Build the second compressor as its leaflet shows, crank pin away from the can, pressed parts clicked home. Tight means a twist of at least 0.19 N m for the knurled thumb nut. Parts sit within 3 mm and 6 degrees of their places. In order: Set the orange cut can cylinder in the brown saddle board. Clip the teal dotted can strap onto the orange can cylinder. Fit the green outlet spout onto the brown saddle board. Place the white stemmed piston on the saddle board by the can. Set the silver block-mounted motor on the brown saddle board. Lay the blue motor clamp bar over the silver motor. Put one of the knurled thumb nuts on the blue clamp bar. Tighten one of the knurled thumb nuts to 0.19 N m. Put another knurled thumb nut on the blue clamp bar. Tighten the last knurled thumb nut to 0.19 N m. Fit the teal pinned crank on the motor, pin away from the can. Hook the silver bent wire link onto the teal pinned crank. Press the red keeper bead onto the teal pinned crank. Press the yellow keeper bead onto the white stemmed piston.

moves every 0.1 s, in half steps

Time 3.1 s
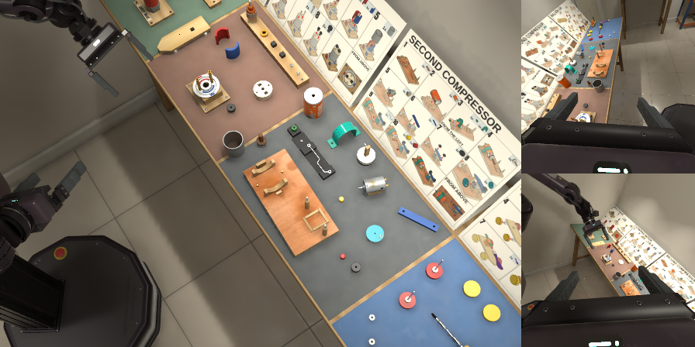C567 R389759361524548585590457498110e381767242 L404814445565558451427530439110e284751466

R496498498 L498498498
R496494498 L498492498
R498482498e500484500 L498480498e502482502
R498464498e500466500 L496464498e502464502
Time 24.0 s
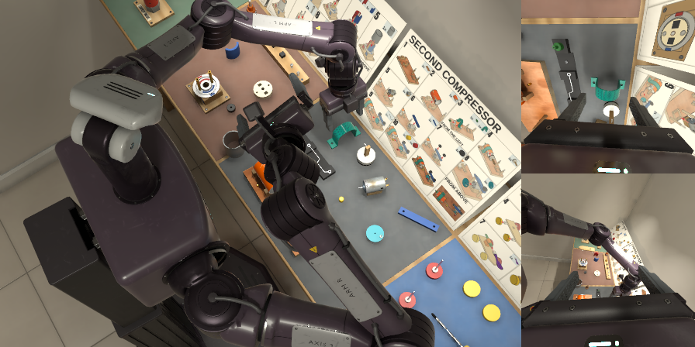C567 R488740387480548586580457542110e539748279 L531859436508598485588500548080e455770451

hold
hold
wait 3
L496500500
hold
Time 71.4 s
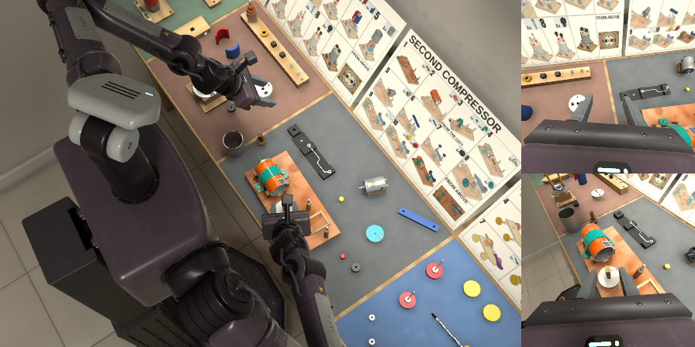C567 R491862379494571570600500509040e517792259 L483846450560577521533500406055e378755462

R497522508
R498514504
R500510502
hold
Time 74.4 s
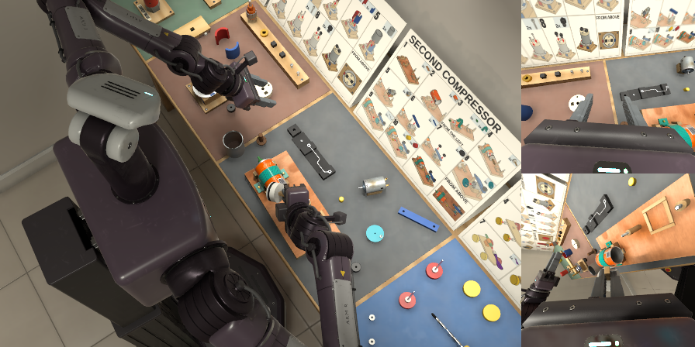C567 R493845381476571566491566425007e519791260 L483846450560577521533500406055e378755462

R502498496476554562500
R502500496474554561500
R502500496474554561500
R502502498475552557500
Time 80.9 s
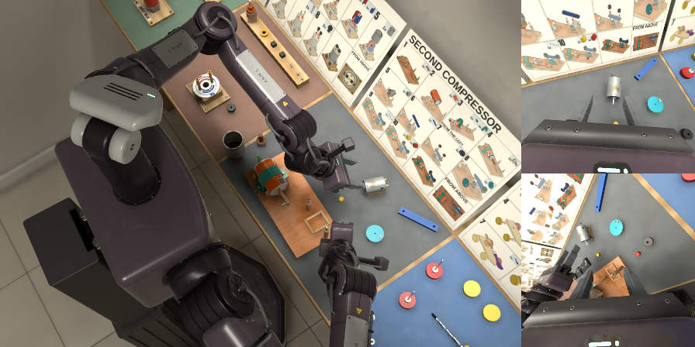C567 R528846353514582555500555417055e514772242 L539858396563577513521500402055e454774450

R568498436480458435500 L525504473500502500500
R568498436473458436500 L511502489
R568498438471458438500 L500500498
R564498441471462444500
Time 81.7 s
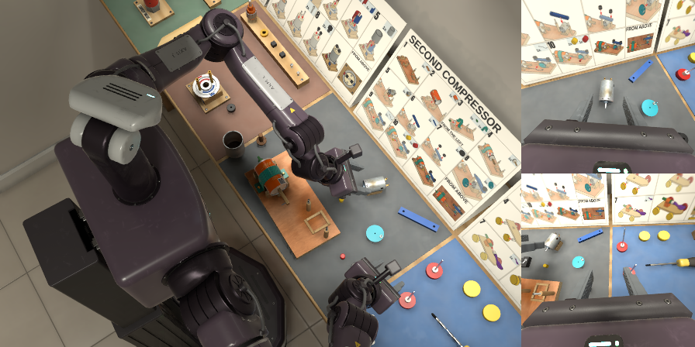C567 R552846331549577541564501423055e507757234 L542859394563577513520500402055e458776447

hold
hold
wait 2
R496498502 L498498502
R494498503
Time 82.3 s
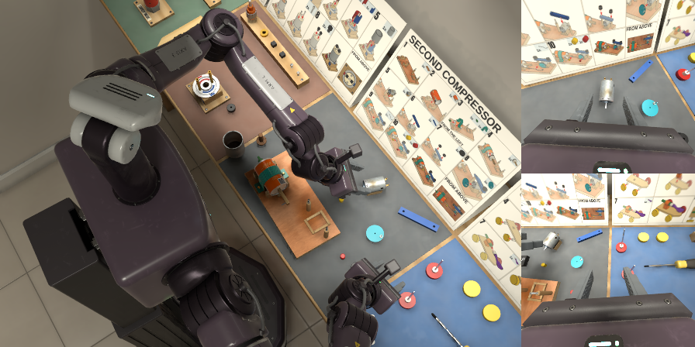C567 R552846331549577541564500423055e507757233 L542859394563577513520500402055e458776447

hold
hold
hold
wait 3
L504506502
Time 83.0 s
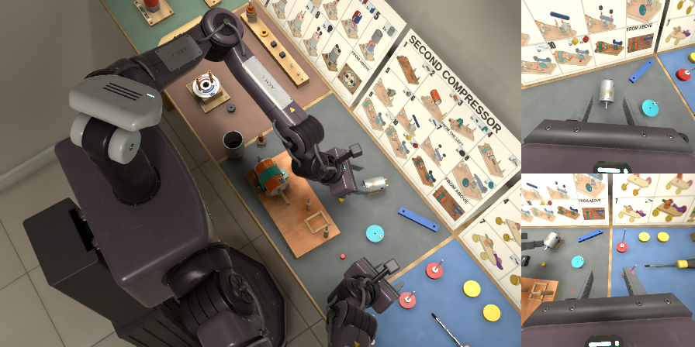C567 R551846331549577541564500423055e507757234 L542859394563577513520500402055e458776447

L511518505
L519532506500500498500
L523540507
L524540505
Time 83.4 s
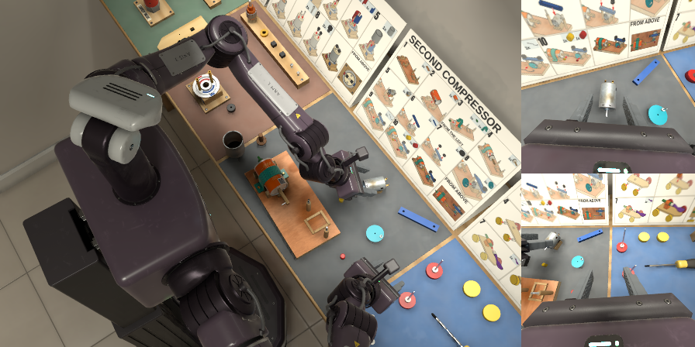C567 R551846331549577541564500423055e507757234 L547867395563576513520500402055e460778444

L520534504
L510528503
L506522503
L504514502
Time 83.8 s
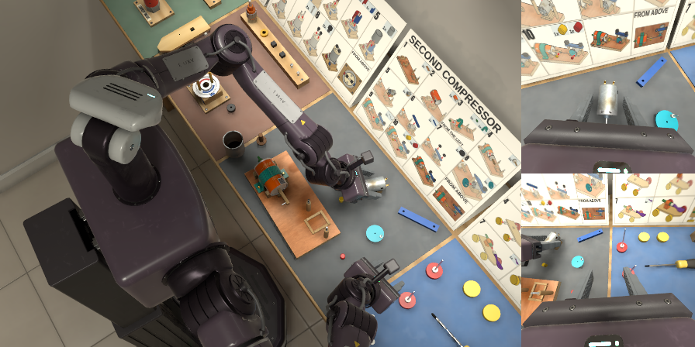C567 R551846331549577541564500423055e507757234 L550873396563576513520500402055e462780440

L500508502
hold
L498500502
L498498500500500500460
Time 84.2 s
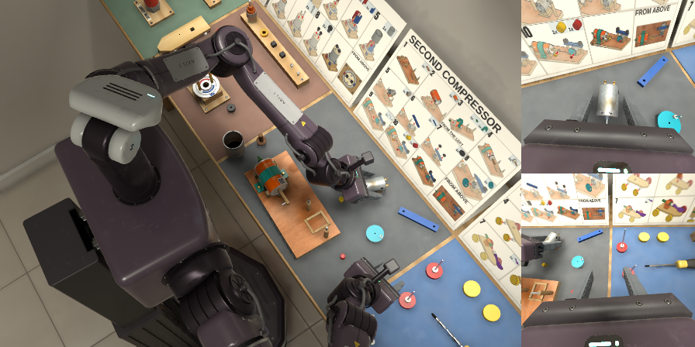C567 R551846331549577541564500423055e507757234 L550874396563576513520500402055e462781440

L498498500500500500460
L498498502500500500460
hold
L498498502500500500460
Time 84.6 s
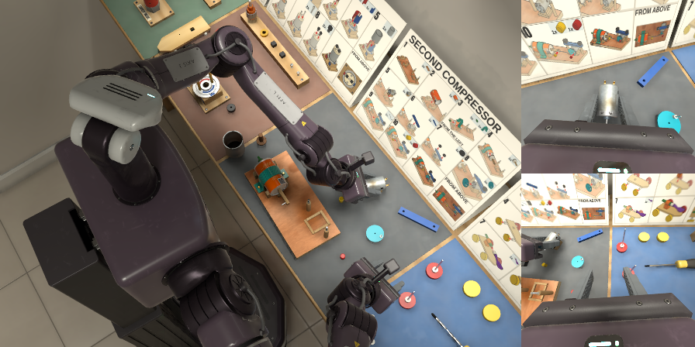C567 R551846331549577541564500423055e507757234 L550874396563577513520500402036e462781440

L498498500500500500463
hold
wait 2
L496492502
L494482499
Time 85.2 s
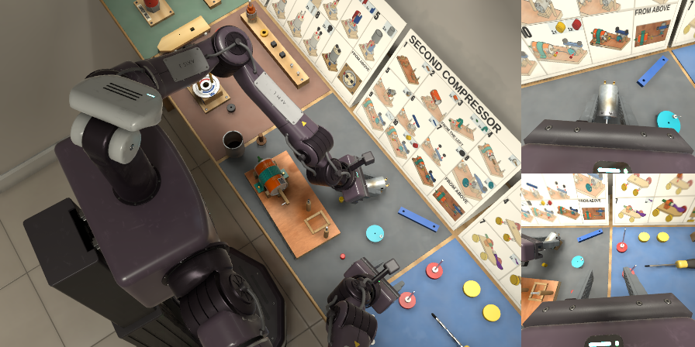C567 R551846331549577541564500423055e507757234 L550874396563577513520500402035e462781440

L489464495500496498500
L479448487500494500500
L462432479500492500500
L447426471500488500500
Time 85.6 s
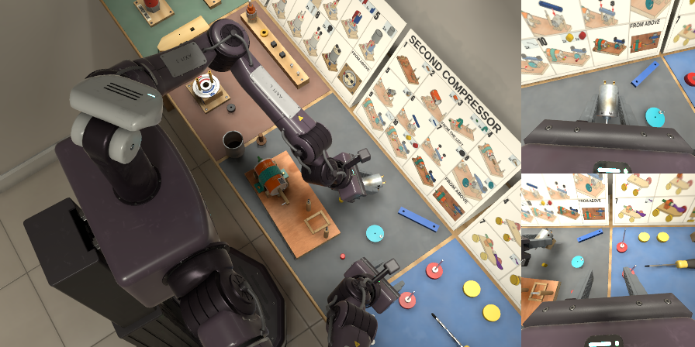C567 R551846331549577541564500423055e507757234 L546863393562577515524500403035e460779443

L430438459500482500500e493524493
L419456452500480500500
L414484445500478500500
L412510447500478500500
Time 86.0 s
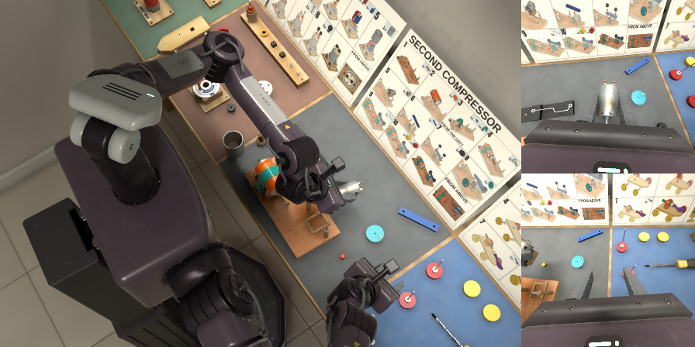C567 R551846331549577541564500423055e507757234 L529854383559577524538499407035e457790439

L419530450500480498500e450614429
L431540457502482498500e442592445
L447536471502488500500
L466524482500494500500
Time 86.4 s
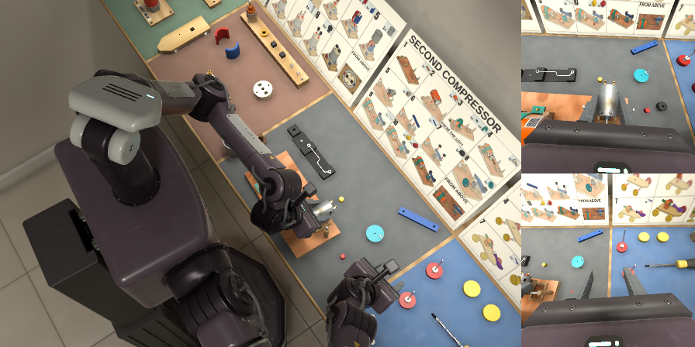C567 R551846331550577541564500423055e507757234 L514861374556576532549500413035e446809427

L485512492
L494502497500498500500
L496498500
hold
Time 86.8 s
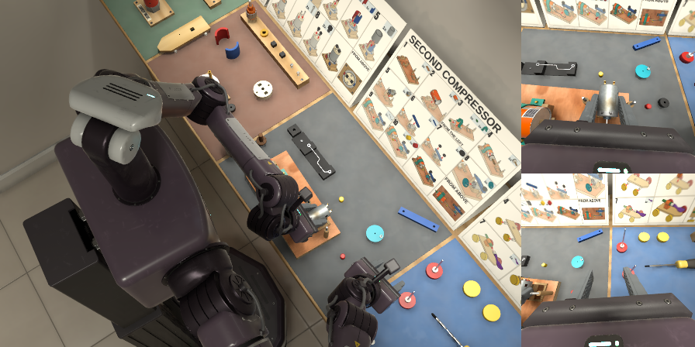C567 R552846331549577541564500423055e507757234 L513863373556576533551500414035e446810426

hold
hold
hold
hold
hold
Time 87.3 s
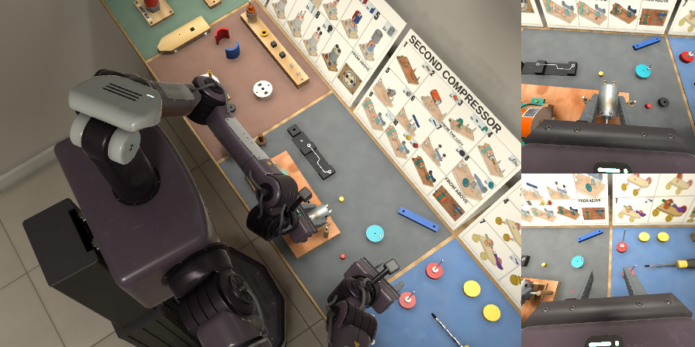C567 R551846331549577541564500423055e507757234 L513863373556576533551500414035e446810426

L498500500502500504500
L500506500503502508500
L500512498505502513500
L500514498506502517500e482526466
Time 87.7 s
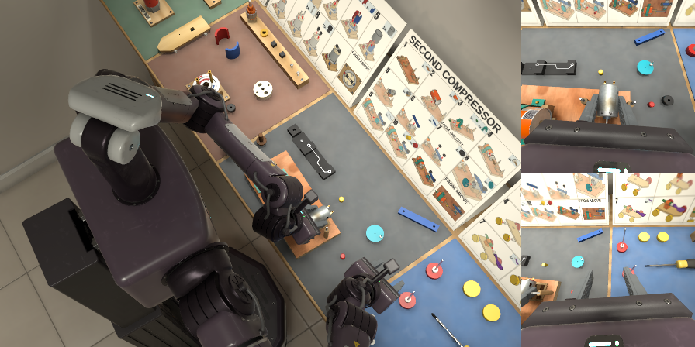C567 R551846331549577541564500423055e507757234 L513865373549580534549506413035e444813422

L496512500505500513500e485518476
L496506500502500504500e497506492
L498502502e504500498
L498500502500500500500e504498498
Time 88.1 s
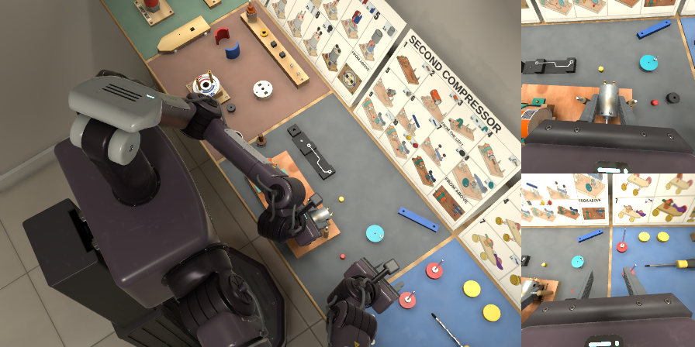C567 R551846331549577541564500423055e507757234 L513867372546581535549510413035e442816419

hold
hold
L498502500
L498506502
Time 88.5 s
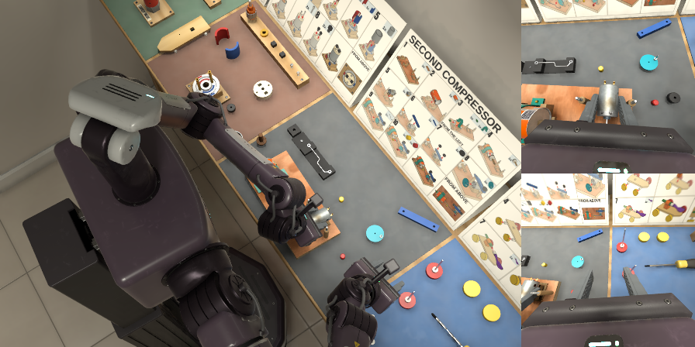C567 R551846331549577541564500423055e507757234 L513868372546582535549510413035e442815419

hold
L498500500
L502498498
L504498498
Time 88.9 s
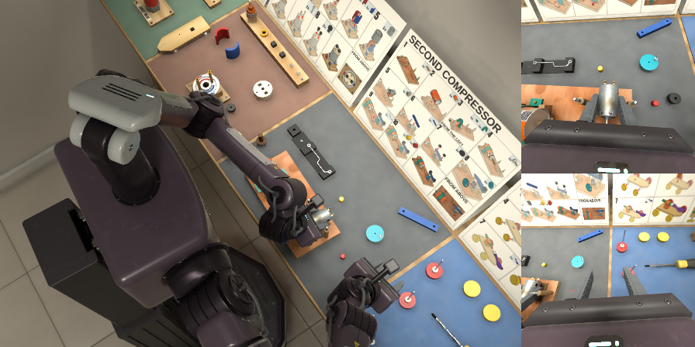C567 R551846331549577541564500423055e507757234 L514868372546582535549510413035e443815419

hold
L500498498
L498498498497500492500
L496500500496500485500
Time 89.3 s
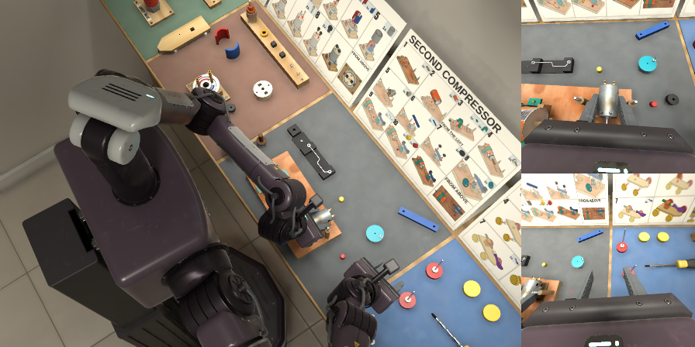C567 R551846331549577541564500423055e507757234 L514868372549580535550507413035e445813421

L494500501494500483500
L494502503494500485500
L494502503495500491500
hold
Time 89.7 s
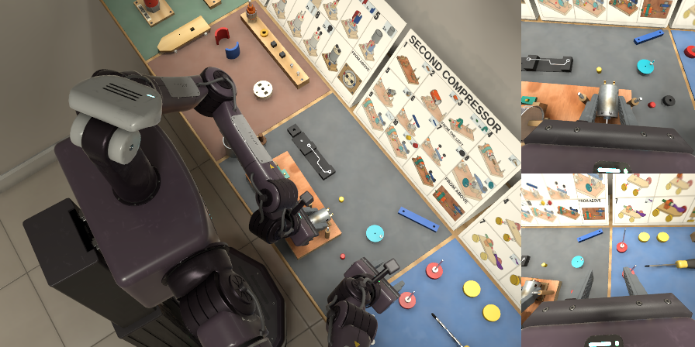C567 R551846331549577541564500423055e507757234 L514869372556577532550500413035e451805429

hold
L498496502
hold
L498498502
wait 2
L496500502
L496502502
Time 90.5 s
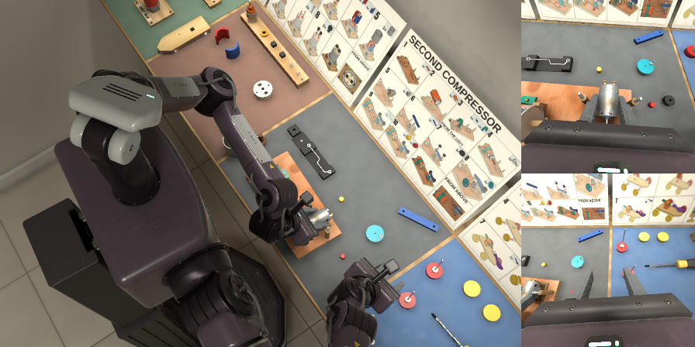C567 R551846331549577541564500423055e507757234 L513869372556577531550499413035e451804429

L496502502
L498500502502500500510
L498500502502500500508
L498500502500500500500
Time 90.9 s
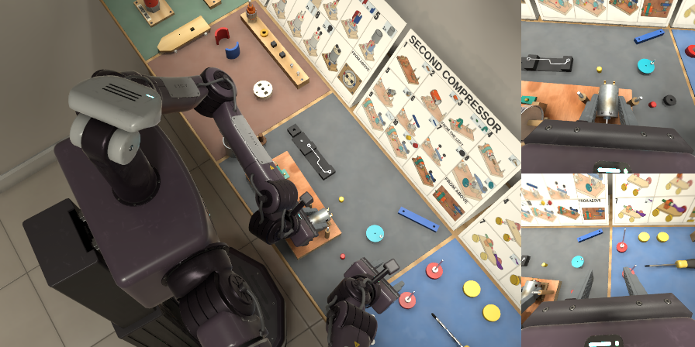C567 R551846331549577541564500423055e507757234 L513870372556577532550500413035e451804428

hold
hold
hold
hold
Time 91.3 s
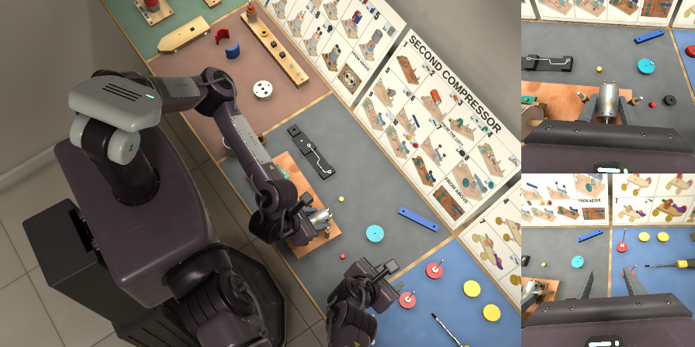C567 R551846331549577541564500423055e507757234 L513870373556577532550500413043e451804429

hold
hold
hold
L494494497
L489488495
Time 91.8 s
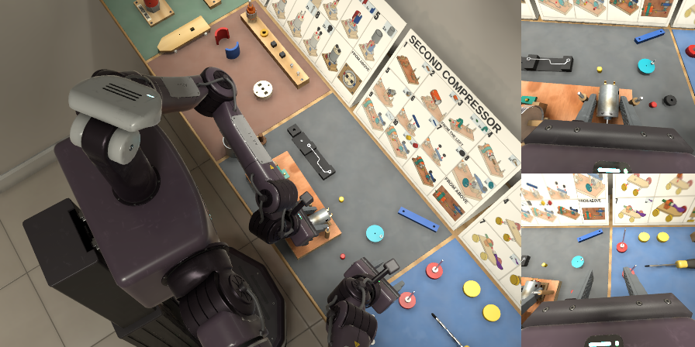C567 R551846331549577541564500423055e507757234 L513870373556577532550500413043e451805428

L483476492
L479462489
L485446490500504500500
L497436492500510502493
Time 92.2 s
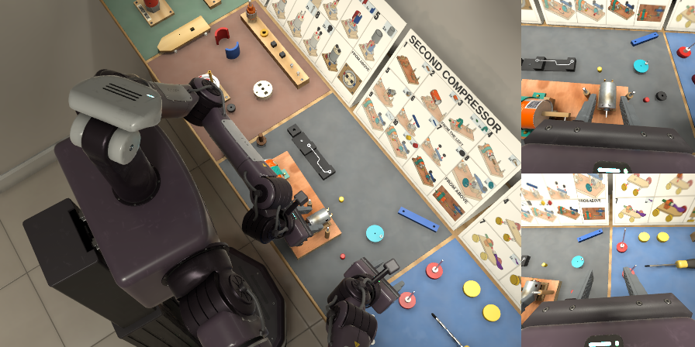C567 R551846331549577541564500423055e507757234 L510861370556577531549500413043e442812426

L522436499500520504500
L548440504499528506500e493508491
L575452509499538508500e531478514
L593468511497546508500e569436549
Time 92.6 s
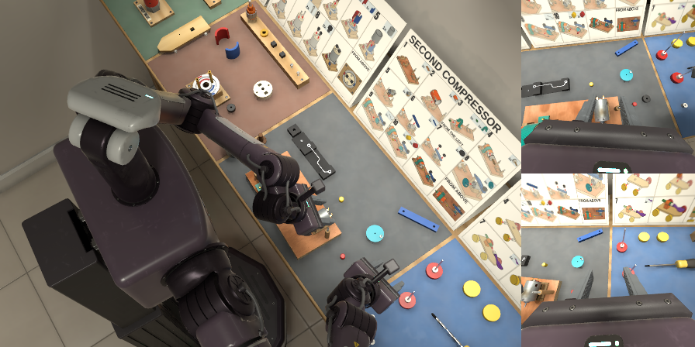C567 R551846331549577541564500423055e507757234 L520849371557580518529501404043e440814424

L605482515497550506500e578404574
L607494517498552504500e560406566
L607498517496554502500e543424542
L603504517496554498500e536444518
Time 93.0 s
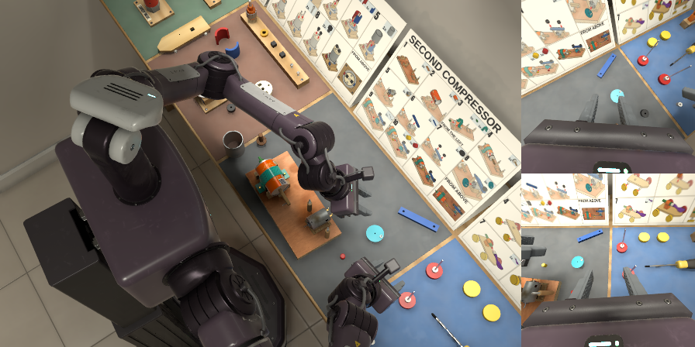C567 R552846331549577541564500423055e507757234 L545847374556583495490501400036e454796436

L595520514497550496500
L587540515497544494500
L571552515497534494500
L553558510497526494500
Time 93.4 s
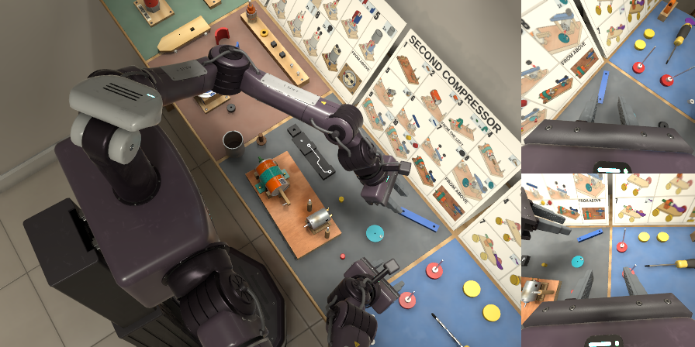C567 R551846331549577541564500423055e507757234 L564855376554580475458499409036e462790433

L533548508499518494500
L517532506498512496500
L505514505
L500504502
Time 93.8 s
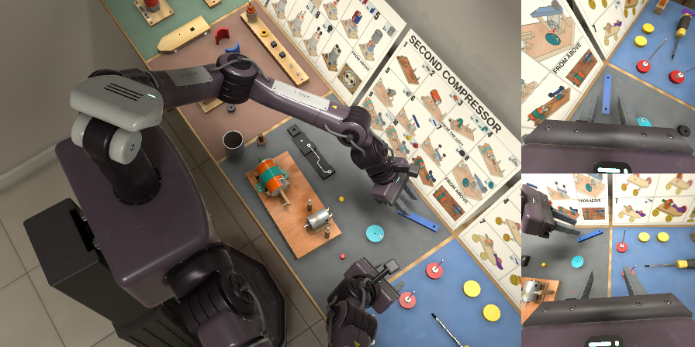C567 R551846331549577541564500423055e507757234 L570863378553579468449499414036e465790428

hold
hold
hold
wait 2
L502508498
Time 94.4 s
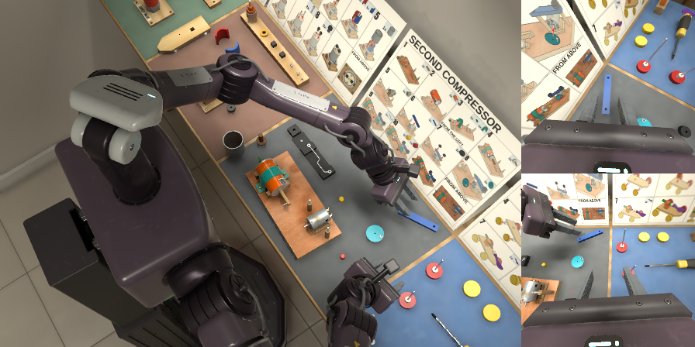C567 R551846331549577541564500423055e507757234 L570863377553579468449500414036e465790428

L509518495
L515530490
L522538487502500500500
L520540488
